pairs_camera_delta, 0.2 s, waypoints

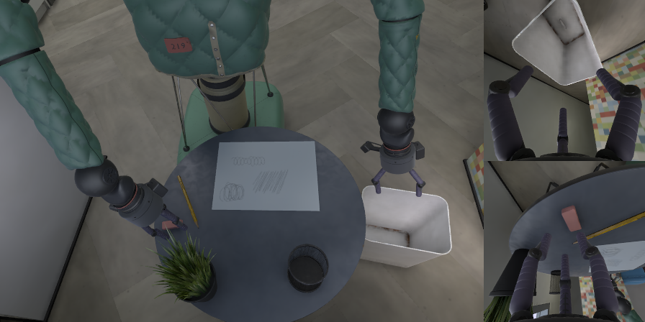R -169 160 789, 44 53 72, -25 -70 67, 47. L 444 71 909, 34 70 62, 37 -71 60, 102. Camera 1259, -10 -52 -85

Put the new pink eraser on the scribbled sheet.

R: position x=-15 y=-14 z=+14 rotation rx=+0.0 ry=-1.3 rz=-1.1 | L: position x=+0 y=+0 z=+0
